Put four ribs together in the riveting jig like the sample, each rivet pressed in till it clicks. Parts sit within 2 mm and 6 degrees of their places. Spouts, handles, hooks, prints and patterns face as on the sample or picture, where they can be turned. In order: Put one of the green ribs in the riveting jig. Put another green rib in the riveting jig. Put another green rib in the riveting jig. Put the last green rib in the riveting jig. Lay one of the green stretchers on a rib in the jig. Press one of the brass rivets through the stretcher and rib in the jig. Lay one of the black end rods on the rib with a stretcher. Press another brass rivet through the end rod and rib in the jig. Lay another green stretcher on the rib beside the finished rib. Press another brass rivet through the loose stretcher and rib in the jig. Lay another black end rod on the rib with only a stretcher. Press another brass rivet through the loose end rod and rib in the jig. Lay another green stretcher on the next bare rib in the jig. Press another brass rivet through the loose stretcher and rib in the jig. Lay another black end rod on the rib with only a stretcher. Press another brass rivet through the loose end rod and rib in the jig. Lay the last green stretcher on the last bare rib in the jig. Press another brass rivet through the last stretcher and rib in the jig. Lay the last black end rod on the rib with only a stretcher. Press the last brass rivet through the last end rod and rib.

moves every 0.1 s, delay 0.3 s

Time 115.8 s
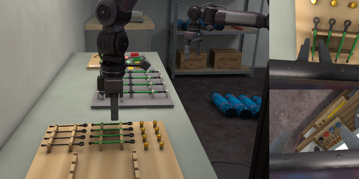C521 R570589603500600500438500421110e653540568 L483593435500600500509500400018e526462424

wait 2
L501502500
L501505500
L501508500
L501510500
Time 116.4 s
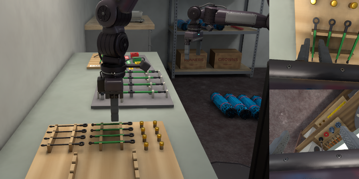C521 R570589603500600500438500421110e653540568 L483594434500600500509500400018e525462424

L501508500
L501504501
hold
hold
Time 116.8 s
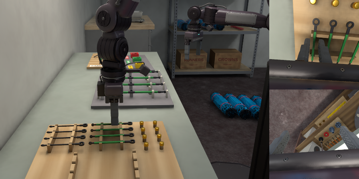C521 R570589603500600500438500421110e653540568 L483598434500600500509500400018e523465426

L501499500500501500482
hold
L501499500
hold
